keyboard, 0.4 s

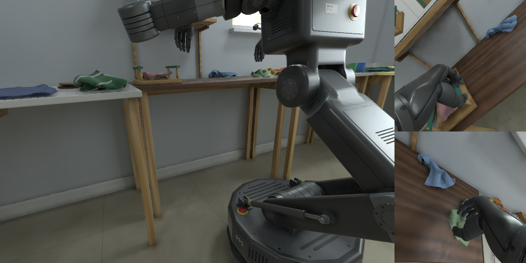R 402 -46 1284, 0 100 1, -20 -1 98, 34, tips 15 24 124, 21 72 125, 4 74 125, -13 74 122, -28 76 109. L -46 -94 988, -6 98 20, 25 21 -95, 25, tips 15 -27 125, 21 -67 125, 4 -67 125, -13 -67 122, -27 -69 109. Base. Camera 848, -1 32 95, 100 3 0

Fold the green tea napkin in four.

R> d61 f12 w16 e8 z3
